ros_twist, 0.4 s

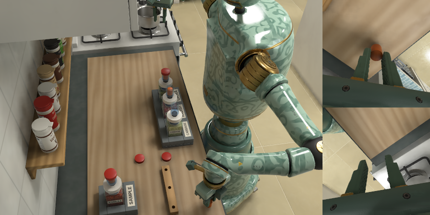R 301 -339 243, 1 0 -100, 91 -41 1, 32. L 271 511 52, -1 0 -100, -86 -51 1, 21. Base. Camera 517 1011 1037, -11 -69 -71, -99 16 0

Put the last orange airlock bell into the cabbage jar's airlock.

right_twist: {linear: {x: 0.000, y: 0.000, z: 0.000}, angular: {x: 0.00, y: 0.00, z: 0.00}}
right_gripper: {position: 0.032}
left_twist: {linear: {x: 0.041, y: -0.162, z: 0.143}, angular: {x: 0.00, y: 0.00, z: 0.00}}
left_gripper: {position: 0.017}
cmd_vel: {linear: {x: 0.000, y: 0.000}, angular: {z: 0.000}}
